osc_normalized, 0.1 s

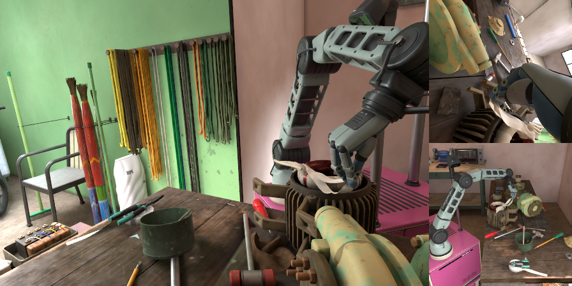R 471 582 227, -7 -15 -99, 99 -8 -6, 0, tips 15 40 105, 23 40 105, 5 38 105, -8 36 47, -18 35 43. Camera 780 979 419, -18 -95 -24, -98 20 -7

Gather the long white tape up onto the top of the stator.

[-0.001, -0.041, 0.053, 0.045, 0.006, 0.019, 1.00, 0.000, 0.000, 0.000, 0.000, 0.000, 0.000, 0.000, 0.000, 0.000, 0.000, 0.000, 0.000, 0.000, 0.000, 0.000]
